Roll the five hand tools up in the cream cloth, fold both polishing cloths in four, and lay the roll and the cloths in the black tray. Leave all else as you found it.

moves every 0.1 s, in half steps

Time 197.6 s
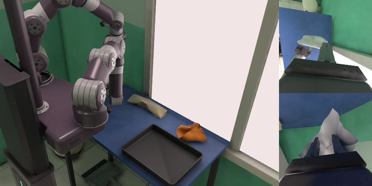C535 R458738594472536589404486475042e475649544 L472681598491589545578478558002e423593548

R513502490497506515510
R514504489497504512500
R517504492497504510509
R518504494498504507500
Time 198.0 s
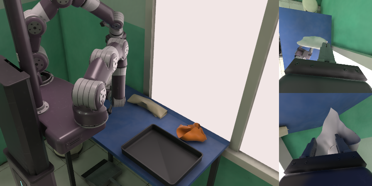C535 R461739592471536589405477479061e479650543 L472681598491589545578478558002e423593548

R518504494498502507510
R518506494498502507500
R520504497499502506510
R519504498
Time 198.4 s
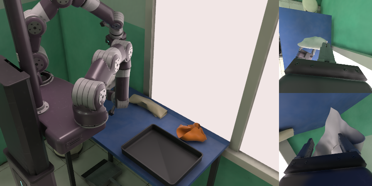C535 R466741591471536589406472481081e483652542 L472681598491589545578478558002e423593548

R520504500500500500510
R518504501
R516504500500500500503
R513502500
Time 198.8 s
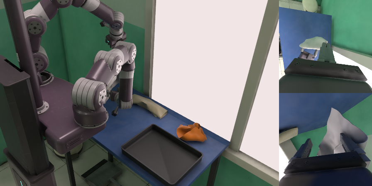C535 R470742592471536589406471481094e487653540 L472681597491589545578478558002e423593548

R507500499
hold
hold
hold
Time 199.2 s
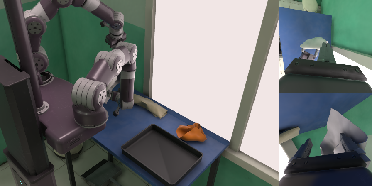C535 R471742592471536589406471481094e488653540 L472681597491589545578478558002e423593548

hold
hold
hold
R502496499500500497500
R503492500502498493493
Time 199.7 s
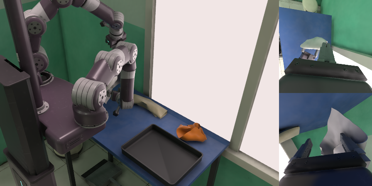C535 R471742592472536589406473481094e488653540 L472681597491589545578478558002e423593548

R502488503504496489500
R505484506505494483494
R508482507505492481500
R509482505505492481485
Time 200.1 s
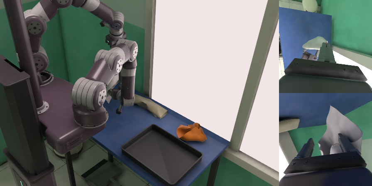C535 R472739593472536589404484476081e488650540 L472681598491589545578478558002e423593548

R512480506506492482500
R513478507506492482484
R515480506505494483500
R517482505505494486494
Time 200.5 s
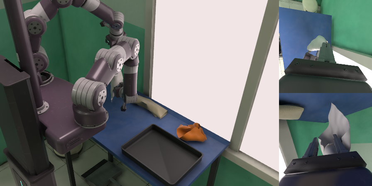C535 R476735595472536589405499470044e490646538 L472681597491589545578478558002e423593548

R512484503504496489500
R507490502502498493500
R503494500
R500496500
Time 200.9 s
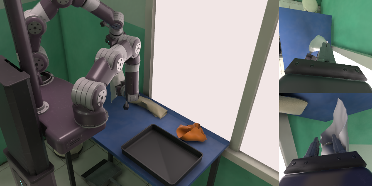C535 R478733596472536589405503468044e491644537 L472681597491589545578478558002e423593548

hold
hold
hold
hold
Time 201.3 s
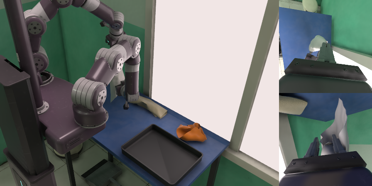C535 R477733596472536589405503468044e491644537 L472681597491589545578478558002e423593548

hold
hold
hold
hold
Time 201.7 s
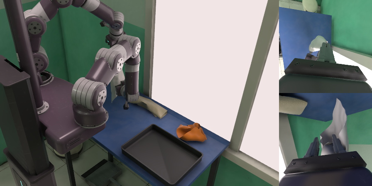C535 R477733596472536589405503468044e491644537 L472681597491589545578478558002e423593548

hold
hold
hold
hold
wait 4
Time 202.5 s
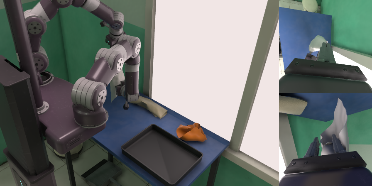C535 R477733596472536589405503468044e491644537 L472681597491589545578478558002e423593548

hold
hold
hold
R499498498499500498500
R499498498496500498500
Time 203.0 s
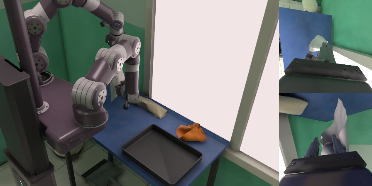C535 R477733596472537588405504468044e491644537 L472681597491589545578478558002e423593548

R499498496493500498500
R499500496489500496500
R500500497486500495500
R500500497486500495500
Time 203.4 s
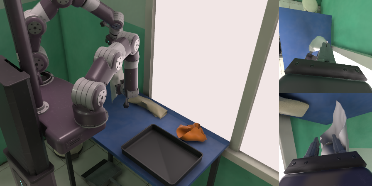C535 R478733595473545585405503468044e490640537 L472681597491589545578478558002e423593548

R499498496486500495500
R499500496488500494500
R500498497492500496500
R499498498494500499500
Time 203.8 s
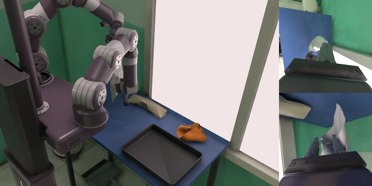C535 R478734595475552582405504468044e488636537 L472681597491589545578478558002e423593548

hold
R499498498
hold
hold
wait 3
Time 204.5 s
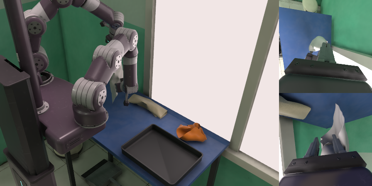C535 R478734595474553581405503468044e488635537 L472681597491589545578478558002e423593548

R499500498499498498500
R498500501498496497500
R498502504496490498500
R498504507494486499503
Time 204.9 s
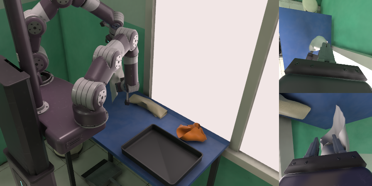C535 R477734596471555578407504463046e488635537 L472681597491589545578478558002e423593548

R498506507493486498500
R498506507495484497500
R498506507495484497500
R498506507495484497500
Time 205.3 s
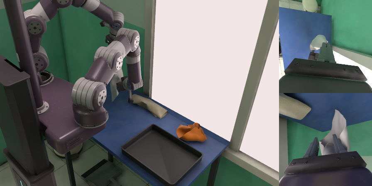C535 R477736598463559572412504452047e490636537 L472681597491589545578478558002e423593548

R498506507492484496500
R498504507493486498503
R498502504496490498500
R500500500498494497500
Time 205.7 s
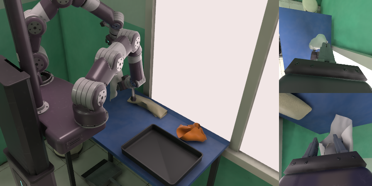C535 R477737599458563565417503444050e490637537 L472681598491589545578478558002e423593548

R499498498
hold
hold
hold
